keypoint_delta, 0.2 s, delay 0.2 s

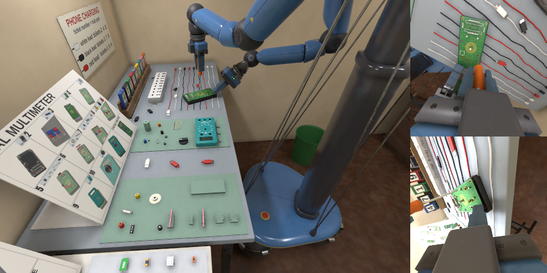R 34 478 914, -75 66 -7, 65 75 6, 0. L -40 369 944, 1 100 1, -43 0 90, 23. Base. Camera 509, -3 65 76, 100 4 0

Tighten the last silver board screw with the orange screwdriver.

R500506500499501500506507500 L500502501497500466499500534 B500500500
